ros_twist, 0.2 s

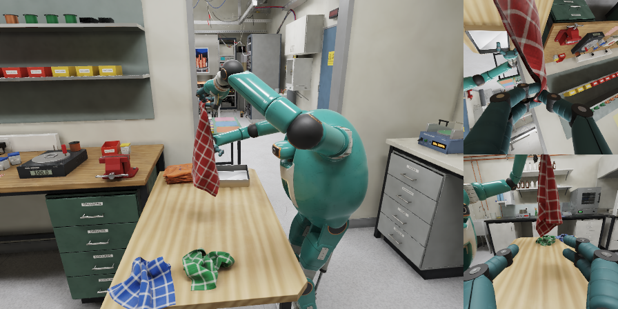R 474 -174 235, 0 100 1, 100 0 1, 70, tips 0 -44 145, 12 43 147, -12 43 146. L 492 76 540, 37 -80 -47, 91 20 37, 0, tips 0 4 141, 12 -7 145, -12 -5 144. Base. Camera 495 1114 668, -9 -94 -32, -99 10 -2

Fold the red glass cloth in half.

right_twist: {linear: {x: 0.000, y: 0.000, z: 0.000}, angular: {x: 0.00, y: 0.00, z: 0.00}}
right_gripper: {position: 0.070}
right_thumb: {thumb_x: 0.000, thumb_y: 0.000, thumb_z: 0.000}
right_index: {index_x: 0.000, index_y: 0.000, index_z: 0.000}
right_middle: {middle_x: 0.000, middle_y: 0.000, middle_z: 0.000}
left_twist: {linear: {x: 0.000, y: 0.000, z: 0.000}, angular: {x: 0.00, y: 0.00, z: 0.00}}
left_gripper: {position: 0.000}
left_thumb: {thumb_x: 0.000, thumb_y: 0.000, thumb_z: 0.000}
left_index: {index_x: 0.000, index_y: 0.000, index_z: 0.000}
left_middle: {middle_x: 0.000, middle_y: 0.000, middle_z: 0.000}
cmd_vel: {linear: {x: 0.000, y: 0.000}, angular: {z: 0.00}}
